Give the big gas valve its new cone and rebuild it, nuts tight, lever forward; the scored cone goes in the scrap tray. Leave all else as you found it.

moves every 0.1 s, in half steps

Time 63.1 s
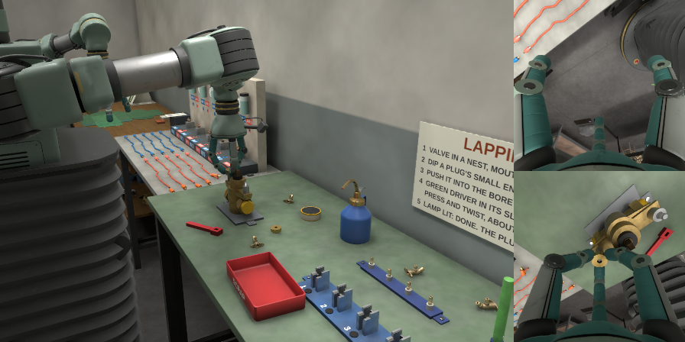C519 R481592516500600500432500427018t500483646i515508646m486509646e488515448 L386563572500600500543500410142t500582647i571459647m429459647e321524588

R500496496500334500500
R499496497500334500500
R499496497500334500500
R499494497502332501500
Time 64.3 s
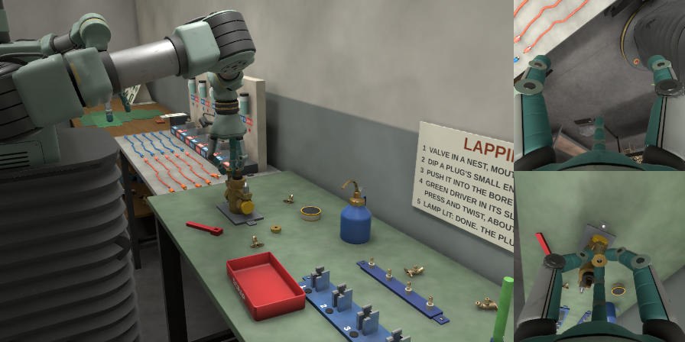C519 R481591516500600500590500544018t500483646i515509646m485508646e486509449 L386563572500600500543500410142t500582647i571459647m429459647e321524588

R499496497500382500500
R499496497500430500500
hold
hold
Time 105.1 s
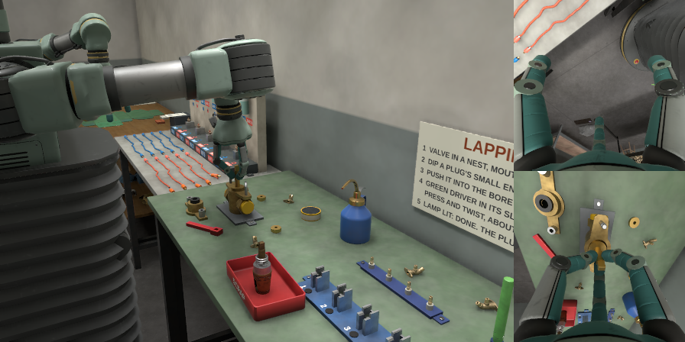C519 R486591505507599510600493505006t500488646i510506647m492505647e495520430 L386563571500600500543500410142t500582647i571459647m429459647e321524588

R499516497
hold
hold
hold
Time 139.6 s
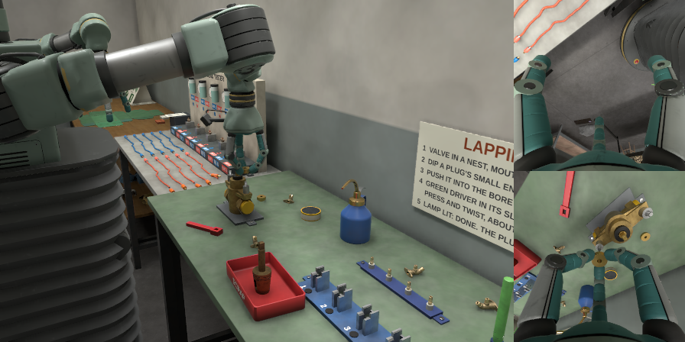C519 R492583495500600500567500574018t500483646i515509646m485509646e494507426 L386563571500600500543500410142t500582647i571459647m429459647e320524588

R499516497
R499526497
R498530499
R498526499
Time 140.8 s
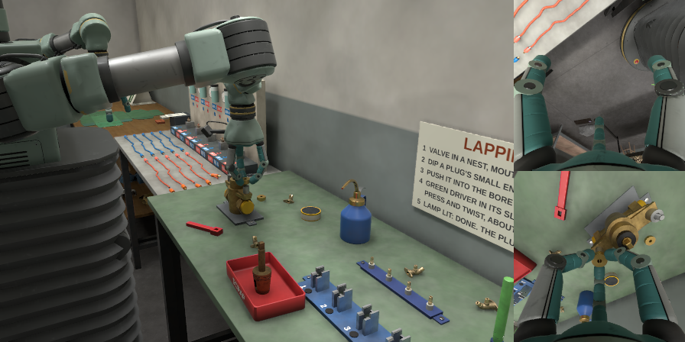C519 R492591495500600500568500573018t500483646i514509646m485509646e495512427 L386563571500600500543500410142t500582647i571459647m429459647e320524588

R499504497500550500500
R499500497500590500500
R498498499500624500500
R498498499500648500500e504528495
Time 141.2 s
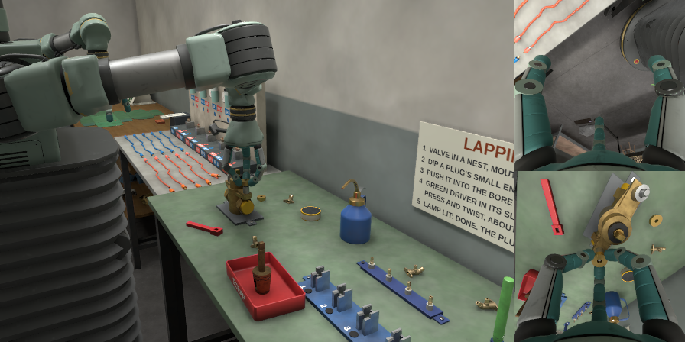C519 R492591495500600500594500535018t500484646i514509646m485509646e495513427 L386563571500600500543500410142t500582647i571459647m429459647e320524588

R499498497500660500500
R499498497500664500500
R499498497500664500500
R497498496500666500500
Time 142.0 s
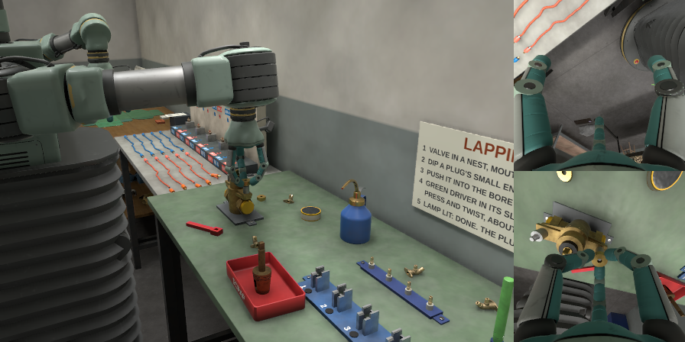C519 R492591495500600500528500404018t500484646i515509646m485509646e496522425 L386563572500600500543500410142t500582647i571459647m429459647e320524588

R496498498500666500500
R496498498500664500500
R496498498500664500500
R496498498500664500500
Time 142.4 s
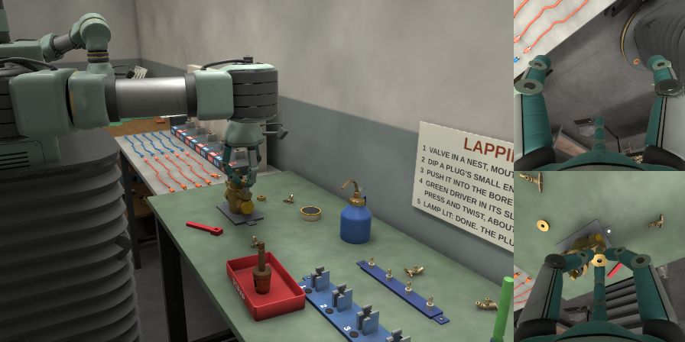C519 R492591495500600500435500424018t500483646i515508646m486509646e496528424 L386563571500600500543500410142t500582647i571459647m429459647e321524588

R496500498500666500500e498546499
R496498498500666500500m514491492
R496500498500666500500
R496498498500666500500
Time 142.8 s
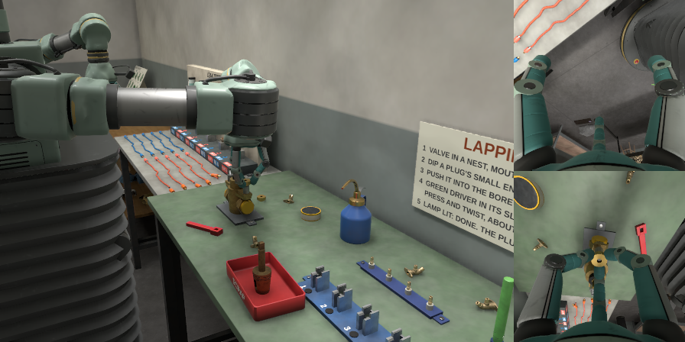C519 R492591495500600500400500503018t500483646i515508646m485508646e496534424 L386563571500600500543500410142t500582647i571459647m429459647e321524588

R496498498500666500500
R496498498500666500500e492550507
R496500498500664500500
R498498499500664500500
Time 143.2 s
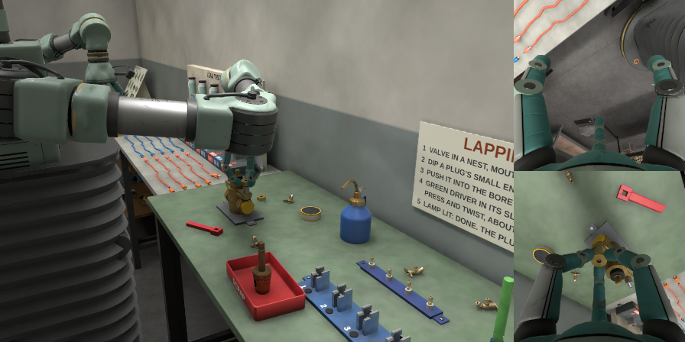C519 R492591495500600500439500579018t500483646i514508646m485508646e495541425 L386563571500600500543500410142t500582647i571459647m429459647e320524588

R498498499500656500500
R498498499500616500500
R496498498500570500500
hold
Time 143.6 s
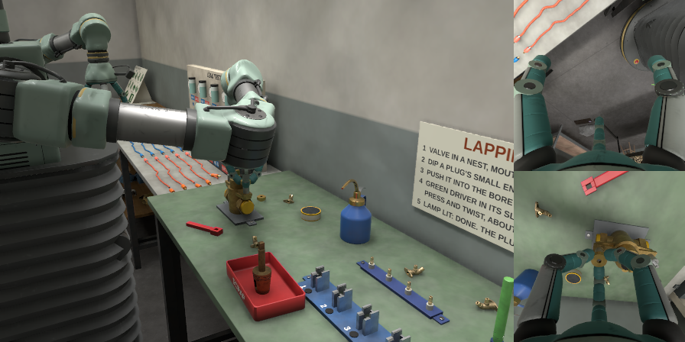C519 R492591495500600500494500600018t500483646i514508646m485508646e494546426 L386563571500600500543500410142t500582647i571459647m429459647e321524588

hold
hold
hold
R498498499500496500500t500510496i488493494m512493494
R498496499500490500500t500503498i496498498m504498498
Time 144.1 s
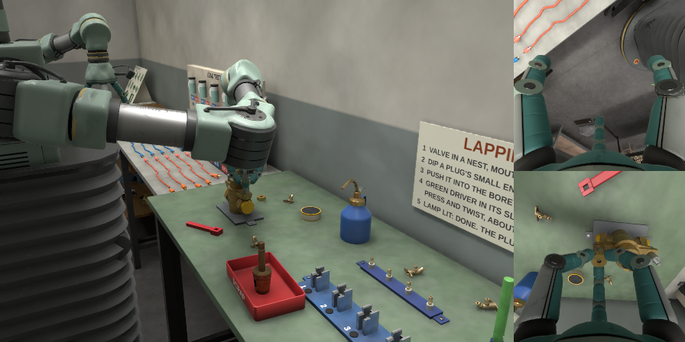C519 R492591495500600500497500600018t500483646i514508646m484508646e494547426 L386563571500600500543500410142t500582647i571459647m429459647e321524588

R498492499500472500500t500499500i501500500m500501500e505474498
R499488497500446500500t500498500i502501500m499501500e509456495
R499486497500408500500t500498500i502501500m499501500e511442496
R499486497500376500500
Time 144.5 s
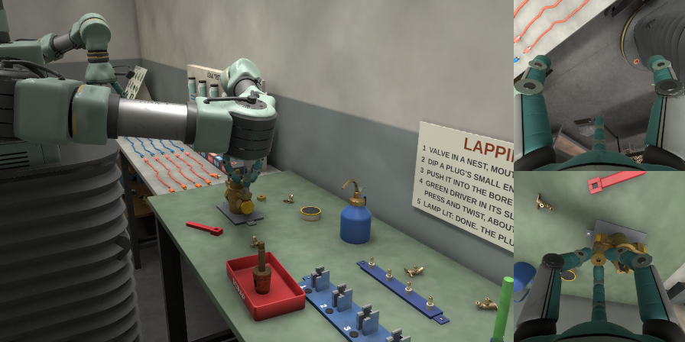C519 R491590495500600499474501596023t500480646i516509646m482509646e495542425 L386563571500600500543500410142t500582647i571459647m429459647e321524588

R499490497500352500500
R499494497502342501500
R499496497502338501500i501501500m499501500
R499498497502336501500t500499500i502501500
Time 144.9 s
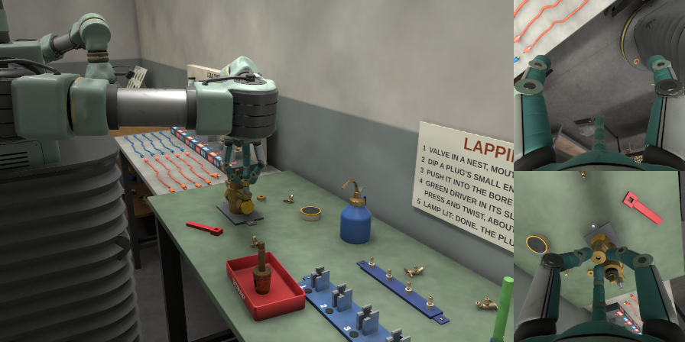C519 R491590495500600500418500557024t500479646i517510646m482509646e496534424 L386563571500600500543500410142t500582647i571459647m429459647e321524588

R499498497500336500500m499501500
R499498497500336500500
R499498497500336500500m499501500
R499498497500336500500
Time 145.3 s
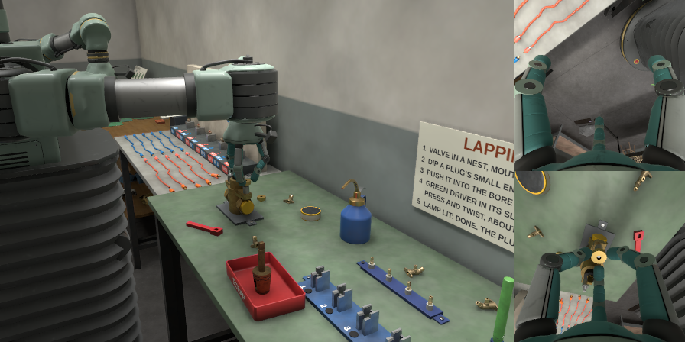C519 R491590495500600500407500463027t500478646i518511646m481510646e496527424 L386563571500600500543500410142t500582647i571459647m429459647e321524588

R499498497500336500500
R499496497500334500500
R499498497500334500500
R499496497500334500500e497478505
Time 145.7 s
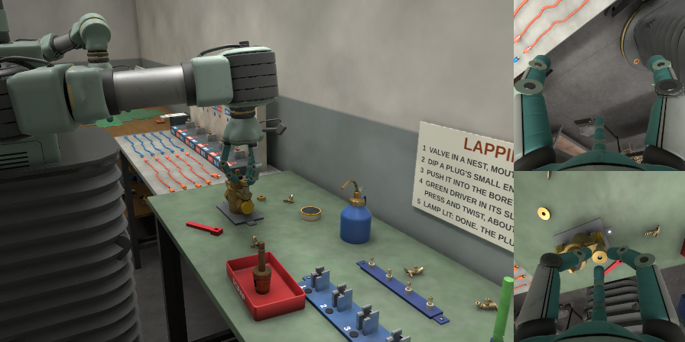C519 R491590495500600500470500405027t500478646i518511646m481511646e496521425 L386563571500600500543500410142t500582647i571459647m429459647e321524588

R499498497500336500500
R499498497500336500500
R499498497500336500500
R499496497500336500500
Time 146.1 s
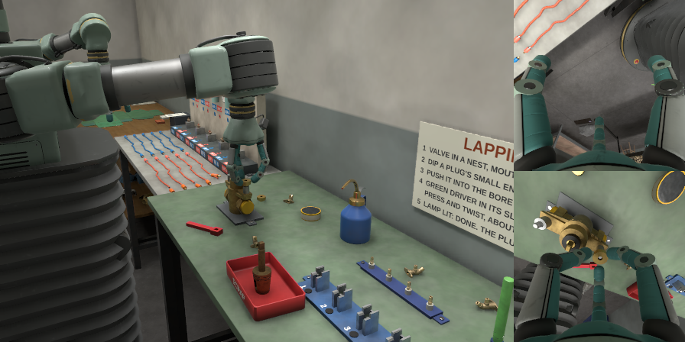C519 R491590495500600500554500416027t500478646i518511646m481511646e496517425 L386563571500600500543500410142t500582647i571459647m429459647e321524588

R499498497500334500500
R499498497500334500500
R499500497499334502500
R499504497500336500500
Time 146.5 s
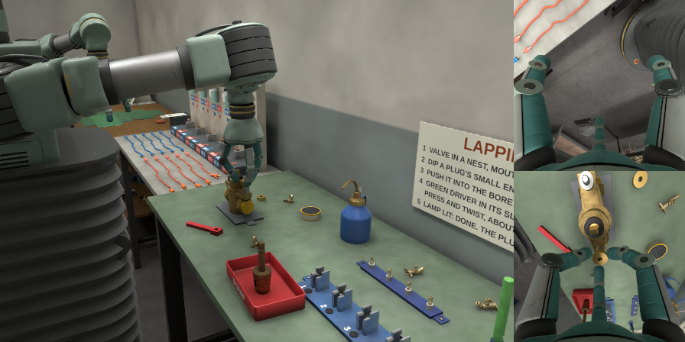C519 R491590495500600500599500489027t500478646i518511646m481511646e495513426 L386563571500600500543500410142t500582647i571459647m429459647e321524588

R499508497500336500500
R499512497500344500500
R499508497500384500500
R499504497500432500500
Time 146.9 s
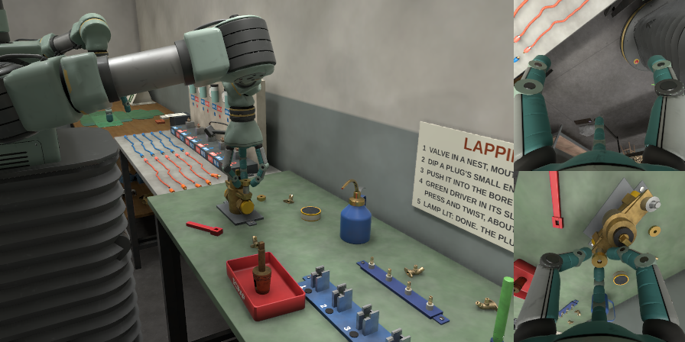C519 R491592495500600500576500565027t500478646i518511646m481511646e494511427 L386563571500600500543500410142t500582647i571459647m429459647e321524588

hold
Ri502499501
Ri503499501
Ri504498501
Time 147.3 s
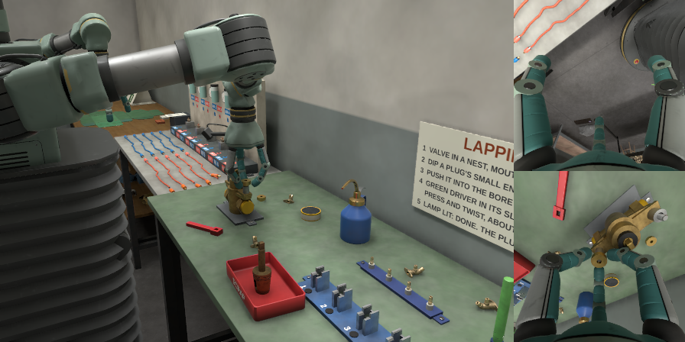C519 R492592495500600500567500574027t500478646i517512646m481511646e494511427 L386563571500600500543500410142t500582647i571459647m429459647e321524588

Rt500503500i500496501m503499500
Rt500504500i498496500m504498500
R496498498500504500500t500504500i497496500
R499498497500520500500t500504500i501499500m500501500
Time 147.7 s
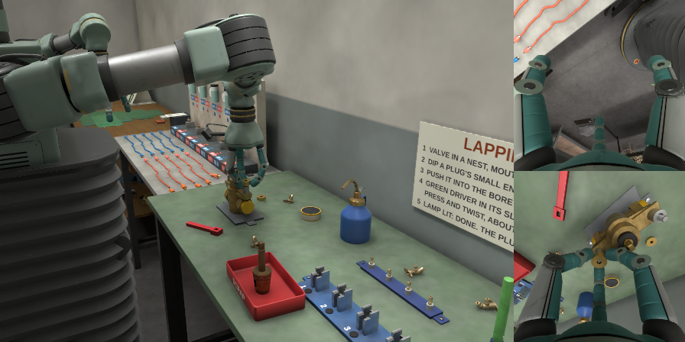C519 R491592495500600500568500574022t500482647i515510647m482510647e494511427 L386563571500600500543500410142t500582647i571459647m429459647e321524588

R499498497500544500500t500504498i494496497m507497497
R499498497500584500500t500509495i488492493m514492493
R499498497500622500500t500509495i487492493m514491493
R499498497500648500500m512492493
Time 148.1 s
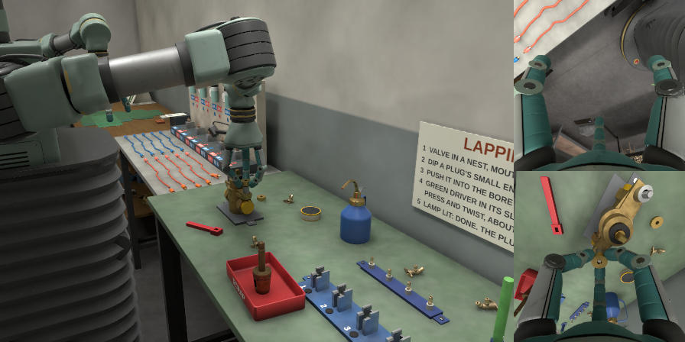C519 R492592495500600500593500537018t500483646i515509646m485510646e494512427 L386563572500600500543500410142t500582647i571459647m429459647e321524588

R499496497500660500500t500509496i486493493m512491493
R499496497500664500500t500510495i484492491m514490492e505532498
R499496497500666500500t500512494i482491490m515489491
R497496496500666500500i481490489m516489490
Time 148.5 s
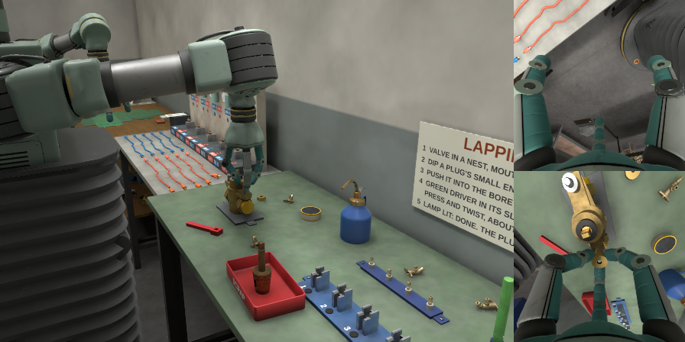C519 R492592495500600500588500453018t500483645i514509646m485509646e495516426 L386563572500600500543500410142t500582647i571459647m429459647e320524588

R497496496501666498500
R496496498501666498500
R496498498501666498500
R496496498500666500500
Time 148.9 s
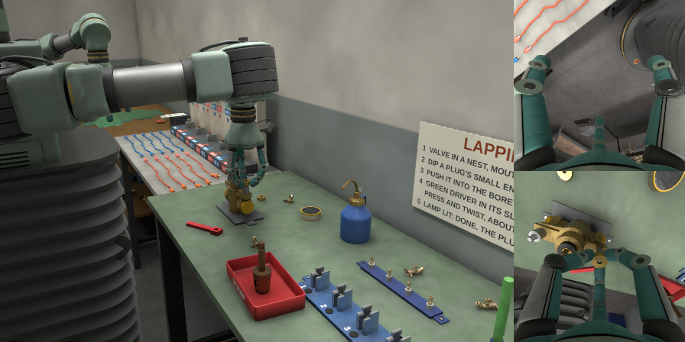C519 R492592495500600500530500405018t500483645i515509646m485509645e496520425 L386563571500600500543500410142t500582647i571459647m429459647e320524588

R496496498500666500500
R496496498502666501500
R496498498500666500500
R496496498500666500500i481492489m515489491
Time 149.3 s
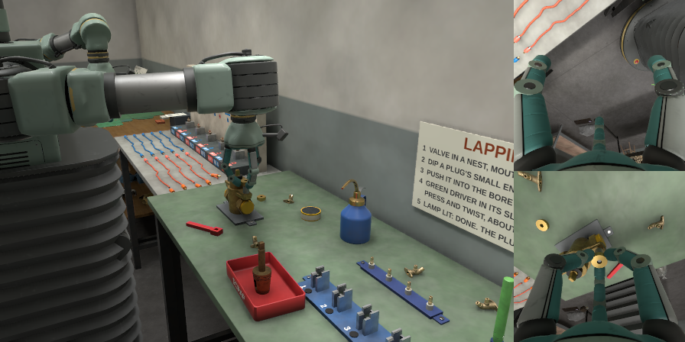C519 R492592494500600500436500423018t500483646i515508646m485509645e496525424 L386563571500600500543500410142t500582647i571459647m429459647e320524588

R496496498500666500500e499546502
R496496498501668498500
R496498498501668498500
R498498499501666498500
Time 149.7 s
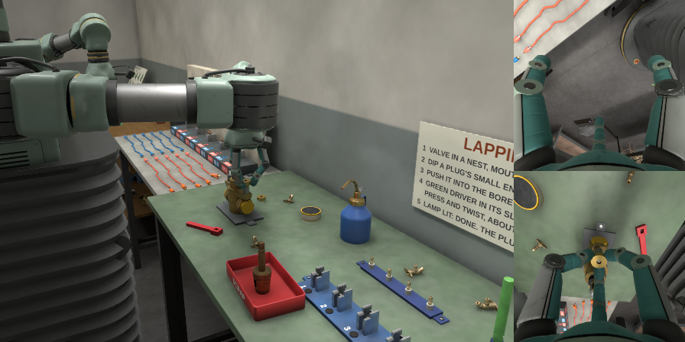C519 R492592494500600500400500502018t500483646i514508645m485508645e496531424 L386563571500600500543500410142t500582647i571459647m429459647e320523588

R498496499500666500500
R498496499500666500500
R498498499500666500500
R498498499500666500500
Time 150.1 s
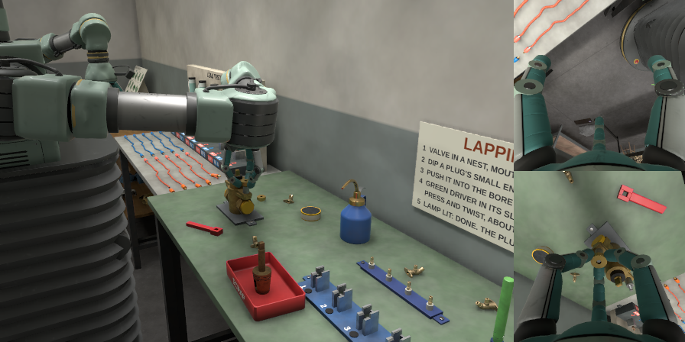C519 R492592494500600500438500579018t500483646i514509645m485508645e496538424 L386563571500600500543500410142t500582647i571459647m429459647e320523588

R498496499501658498500
R498496499500618500500
hold
hold
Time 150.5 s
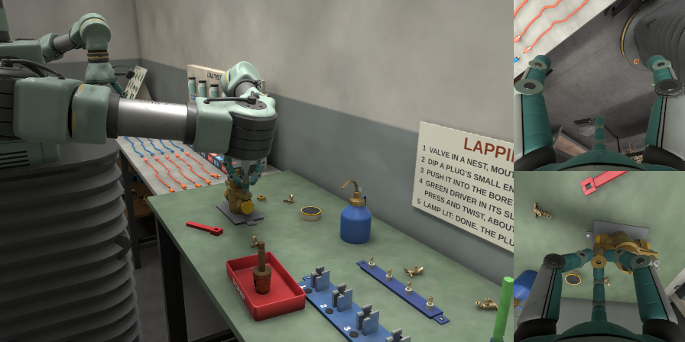C519 R492592495500600499494501600018t500483646i513509645m484508646e495543425 L386563571500600500543500410142t500582647i571459647m429459647e320523588

Rt500511495i486493493m514492493
Rt500509496i488495494m511494494
hold
Rt500507497i491496496m509495496
R499496497501498498500t500502499i497499499m503498499
R499494497501494498500t500499500i501500500m499500500
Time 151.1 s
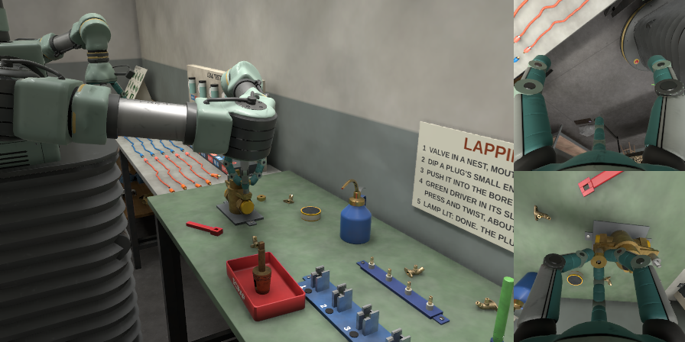C519 R492592495500600499496501600019t500482646i514509646m484508646e495543425 L386563571500600500543500410142t500582647i571459647m429459647e320523588

R499492497501474498500t500498500i502501500m499501500
R499488497500448500500m499501500
R499486497500408500500
R499486497500376500500
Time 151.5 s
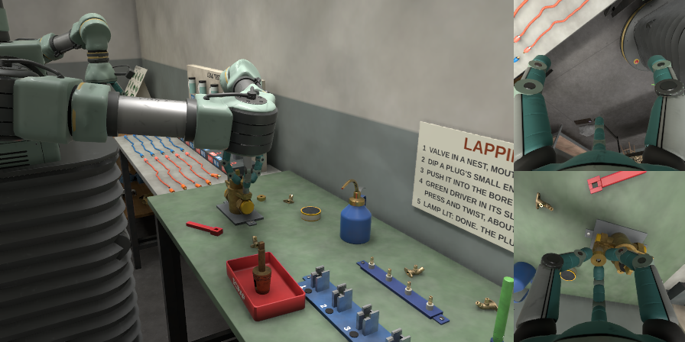C519 R491591495500600500474500597024t500479646i516510646m482509646e495540425 L386563571500600500543500410142t500582647i571459647m429459647e320523588

R499490497500352500500
R499494497499342502500e504460500
R499496497499338502500
R499498497499336502500
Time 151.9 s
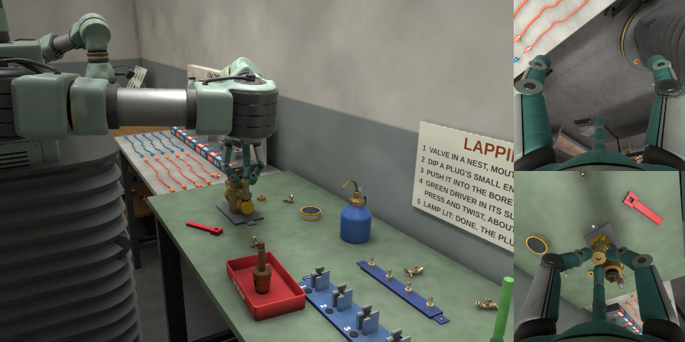C519 R491590495500600500412500548024t500480646i516510646m482510646e496534424 L386563571500600500543500410142t500582647i571459647m429459647e321524588

R499498497500336500500
R499496497500334500500
R499496497502334501500
R499498497500334500500
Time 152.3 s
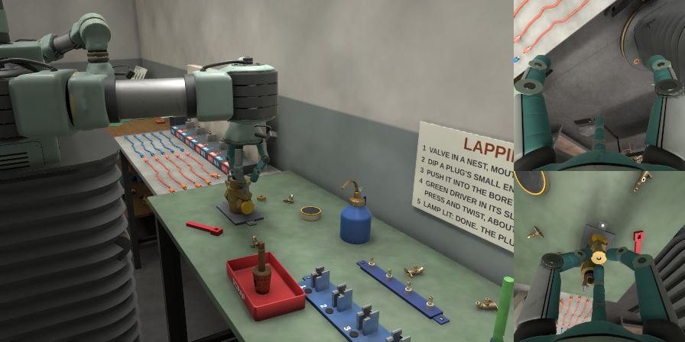C519 R492590495500600500407500463024t500480646i516510646m482509646e496527424 L386563571500600500543500410142t500582647i571459647m429459647e321524588

R499498497500336500500
R499498497500336500500
R499498497500336500500
R499498497500336500500
